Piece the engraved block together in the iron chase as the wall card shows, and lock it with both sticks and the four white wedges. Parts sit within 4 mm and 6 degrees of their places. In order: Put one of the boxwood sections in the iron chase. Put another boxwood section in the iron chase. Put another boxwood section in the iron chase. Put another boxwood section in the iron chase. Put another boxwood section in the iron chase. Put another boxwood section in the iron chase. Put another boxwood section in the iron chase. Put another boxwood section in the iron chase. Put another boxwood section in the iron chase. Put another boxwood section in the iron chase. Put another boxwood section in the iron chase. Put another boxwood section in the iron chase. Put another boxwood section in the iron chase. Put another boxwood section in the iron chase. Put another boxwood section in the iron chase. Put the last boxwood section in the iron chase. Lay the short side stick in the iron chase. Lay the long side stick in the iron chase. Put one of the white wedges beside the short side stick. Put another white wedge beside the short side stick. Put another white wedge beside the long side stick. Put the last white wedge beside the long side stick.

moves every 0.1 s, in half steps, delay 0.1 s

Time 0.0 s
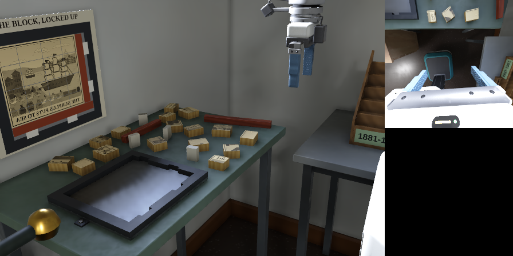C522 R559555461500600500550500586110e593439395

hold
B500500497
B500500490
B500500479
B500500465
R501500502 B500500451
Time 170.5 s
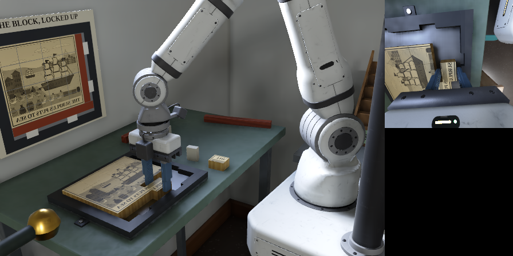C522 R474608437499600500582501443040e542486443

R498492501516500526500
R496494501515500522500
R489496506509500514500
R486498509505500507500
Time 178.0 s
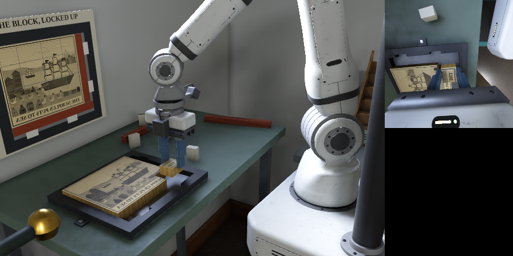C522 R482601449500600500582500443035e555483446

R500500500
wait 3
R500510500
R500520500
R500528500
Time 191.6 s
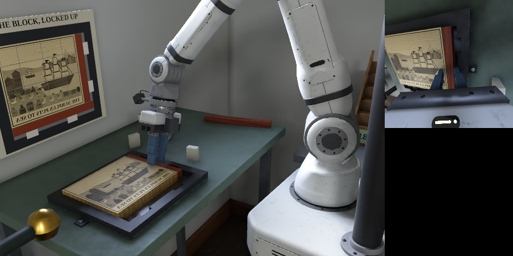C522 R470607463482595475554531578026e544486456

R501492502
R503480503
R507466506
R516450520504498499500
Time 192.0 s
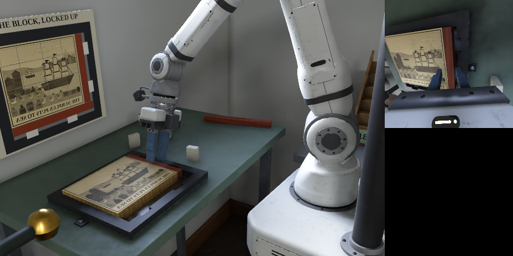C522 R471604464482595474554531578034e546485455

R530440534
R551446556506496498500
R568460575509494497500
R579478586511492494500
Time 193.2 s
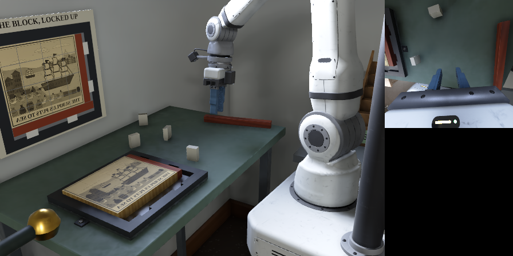C522 R515590513492599490544513589034e566482455

R582502595512492491500
R582504593511494494500
R578504588509494495500
R563504571509494495500
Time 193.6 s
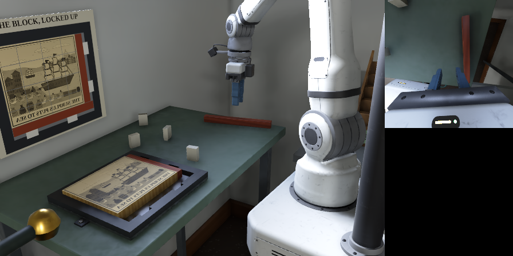C522 R533591533497600496540505591034e566482461

R545506552506494493500
R526504529
R511504513
R501502504
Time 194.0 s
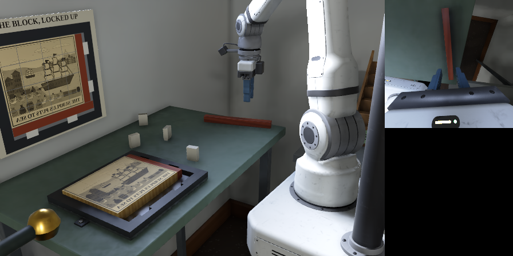C522 R541591542500600499537501593034e566483466

hold
R500502500
R500502500
hold
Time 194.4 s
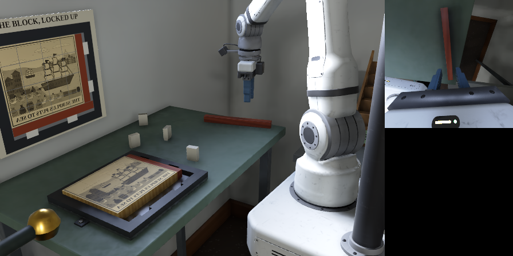C522 R541592542500600500537500593034e566484467

hold
hold
R500516500
R500534500
R502544499
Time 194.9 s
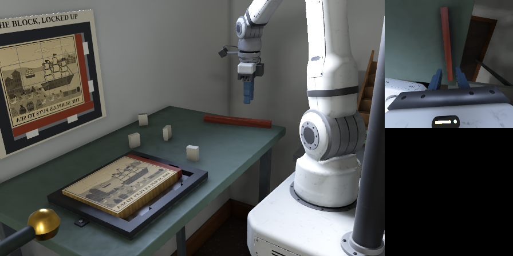C522 R541594542500600500537500593034e566484468

R502546499
R500546500
R500544500
R500536500
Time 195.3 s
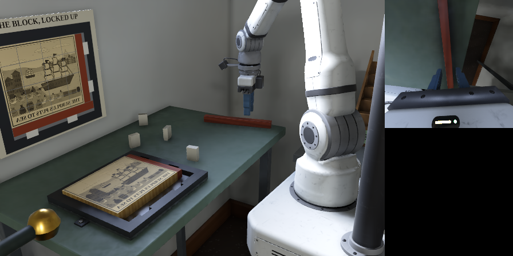C522 R541604542500600499537500593034e564485473

R500526500
R500514500
hold
R500500500
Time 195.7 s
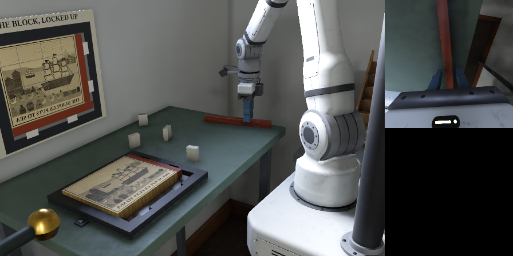C522 R542609542500600500537500593034e563487477

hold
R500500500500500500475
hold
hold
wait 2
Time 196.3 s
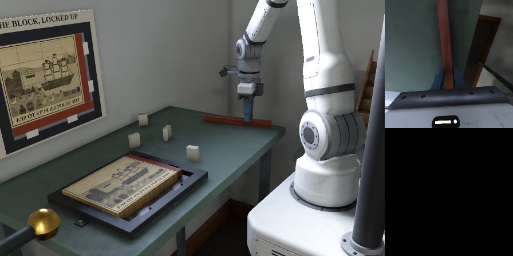C522 R541609542500600500537500593020e563487477

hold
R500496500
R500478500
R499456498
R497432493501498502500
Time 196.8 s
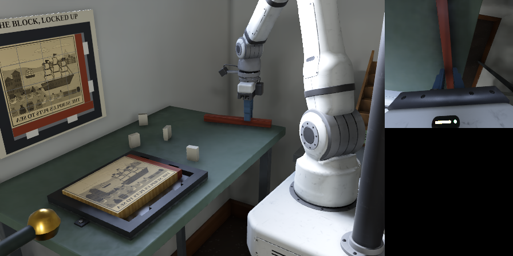C522 R541607542500600500537500593019e563486476

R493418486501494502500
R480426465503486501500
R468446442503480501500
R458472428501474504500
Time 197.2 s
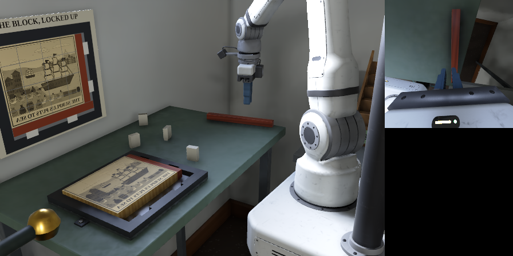C522 R539592538499600501532499595009e567483464

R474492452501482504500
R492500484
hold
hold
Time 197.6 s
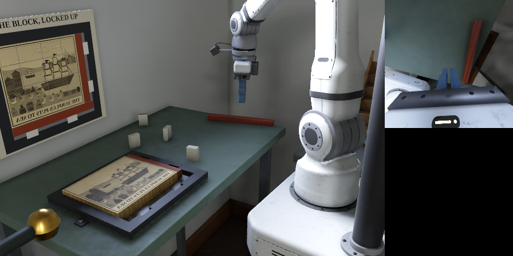C522 R534588529497600502521498598007e569481455

R500500500500500500518
hold
hold
hold
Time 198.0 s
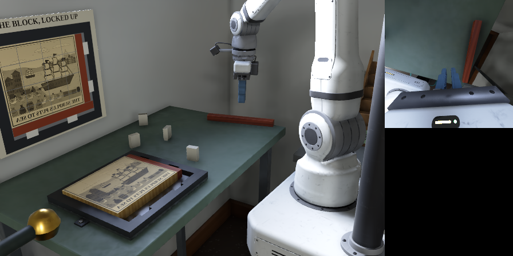C522 R534588529497600502521498598015e569481455

hold
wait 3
R505502507500502500511
R513504519500506500500
R526508541497512499500
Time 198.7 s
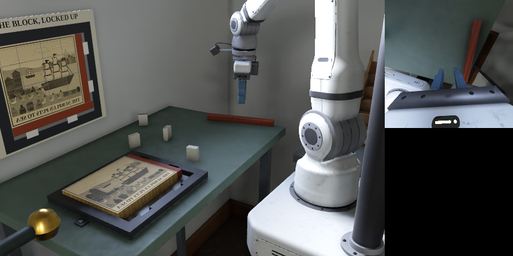C522 R534589529497600502521498598025e569482455

R538510561497518497500
R540512568497522497500
R537510559499520496500
R525508538499512498500
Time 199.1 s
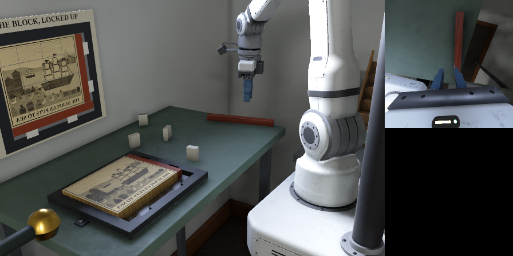C522 R541591540499600500533500594025e567483465

R511506517
R504504505
R501502502
R500502500
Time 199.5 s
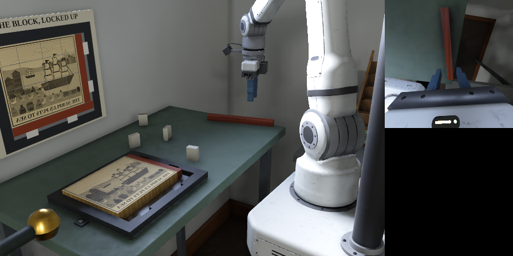C522 R545592546499600500538501593036e567484469

hold
hold
hold
R500516500500502500500
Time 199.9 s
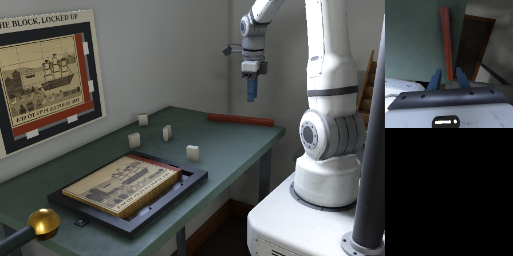C522 R545593546500600500538500593036e567484470

R500534500
R500544500
R500546500
R500546500
